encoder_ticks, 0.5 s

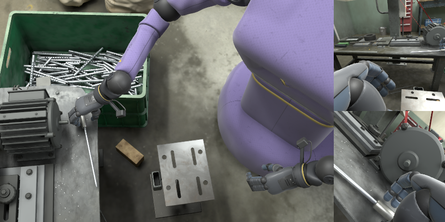R joints 30 43 -14 93 2 -57 62, 634 -483 442, 16 -10 -98, 79 -58 19, 35, tips 16 15 105, 26 66 106, 7 66 106. L joints 59 46 -66 135 26 -56 78, 482 54 570, -14 -54 -83, -97 26 -1, 36, tips 16 -15 105, 26 -66 107, 7 -66 107. Torso joints 26. Camera 924 53 1730, -34 -25 -91, -62 78 2
2390,2540,1889,3104,2070,1400,2759,35,16,15,105,26,66,106,7,66,106,2715,2576,1296,3586,2339,1412,2937,36,16,-15,105,26,-66,107,7,-66,107,26

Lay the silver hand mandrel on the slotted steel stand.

2390,2537,1889,3100,2069,1404,2758,36,16,15,105,26,66,106,7,66,106,2716,2576,1296,3586,2339,1412,2937,36,17,-15,105,26,-66,107,7,-66,107,26
